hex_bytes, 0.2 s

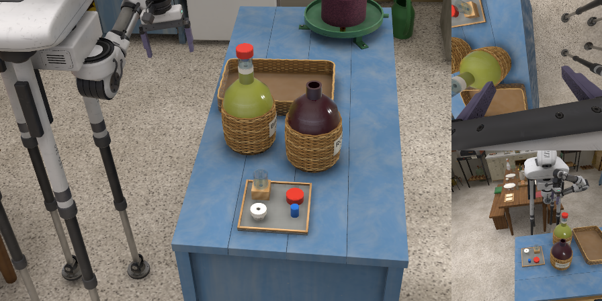R -228 956 1576, 10 99 -12, -99 11 4, 110. Base. Camera 2167, -5 65 76, 100 7 0

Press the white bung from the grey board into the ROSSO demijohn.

800800800800800800000838734800
